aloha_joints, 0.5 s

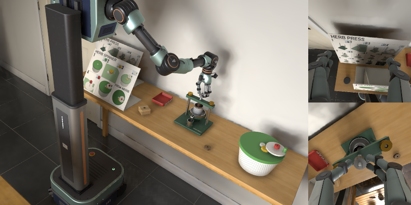R joints 12 44 72 43 -89 102, 449 -551 995, -1 1 -100, -42 -91 0, 32, tips 0 -26 145, 12 24 146, -12 23 146. L joints -3 10 139 7 -106 100, 441 259 1162, 50 2 -87, 5 -100 0, 126, tips 0 75 145, 12 -74 147, -12 -74 147. Torso joints 930. Base. Camera -927 -1119 1862, 69 46 -55, 60 -79 10
[-0.055, 0.171, 2.430, 0.124, -1.846, 1.739, 1.00, 0.000, 0.075, 0.145, 0.012, -0.074, 0.147, -0.012, -0.074, 0.147, 0.207, 0.774, 1.249, 0.758, -1.552, 1.785, 0.26, 0.000, -0.026, 0.145, 0.012, 0.024, 0.146, -0.012, 0.023, 0.146, 0.930, 0.000, 0.000, 0.000]

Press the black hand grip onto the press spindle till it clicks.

[-0.056, 0.171, 2.431, 0.125, -1.846, 1.739, 1.00, 0.000, 0.075, 0.145, 0.012, -0.074, 0.147, -0.012, -0.074, 0.147, 0.200, 0.794, 1.278, 0.778, -1.571, 1.801, 0.29, 0.000, -0.028, 0.145, 0.012, 0.026, 0.146, -0.012, 0.026, 0.146, 0.930, 0.000, 0.000, 0.000]
